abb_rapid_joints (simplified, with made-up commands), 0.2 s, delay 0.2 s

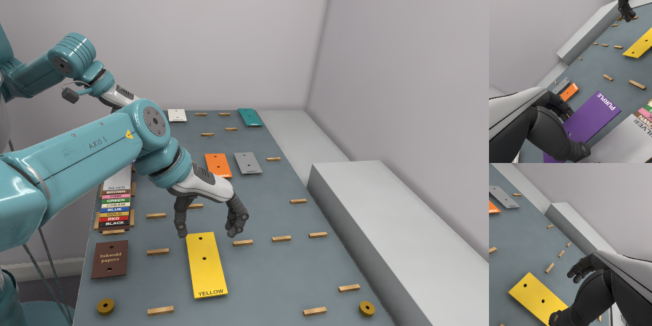R joints 58 45 -79 106 27 -66 70, 498 -195 104, 0 0 -100, 100 0 0, 65, tips 15 7 124, 21 87 126, 4 87 125. L joints 6 13 -36 126 -12 -90 37, 377 108 106, 1 0 -100, -100 -1 -1, 52, tips 17 -15 125, 21 -82 126, 4 -82 126. Torso joints 384. Base. Camera 413 -629 512, 26 81 -52, 97 -24 10
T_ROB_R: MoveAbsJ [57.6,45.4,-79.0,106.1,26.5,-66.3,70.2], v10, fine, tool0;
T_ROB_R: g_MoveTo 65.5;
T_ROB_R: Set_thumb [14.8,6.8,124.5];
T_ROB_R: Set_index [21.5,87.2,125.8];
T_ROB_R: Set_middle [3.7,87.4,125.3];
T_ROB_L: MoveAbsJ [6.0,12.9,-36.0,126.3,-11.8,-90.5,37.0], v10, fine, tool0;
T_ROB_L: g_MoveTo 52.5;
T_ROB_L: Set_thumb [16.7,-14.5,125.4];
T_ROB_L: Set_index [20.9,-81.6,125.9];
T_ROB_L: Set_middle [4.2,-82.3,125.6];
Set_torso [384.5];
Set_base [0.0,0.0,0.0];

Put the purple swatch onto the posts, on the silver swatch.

T_ROB_R: g_MoveTo 65.7;
T_ROB_R: Set_thumb [14.9,6.8,124.4];
T_ROB_R: Set_index [21.4,87.2,125.9];
T_ROB_R: Set_middle [3.7,87.2,125.3];
T_ROB_L: MoveAbsJ [5.7,12.4,-36.3,126.5,-11.9,-90.8,37.2], v10, fine, tool0;
T_ROB_L: g_MoveTo 37.9;
T_ROB_L: Set_thumb [17.1,-20.9,125.0];
T_ROB_L: Set_index [20.7,-77.1,125.7];
T_ROB_L: Set_middle [4.2,-80.3,125.4];
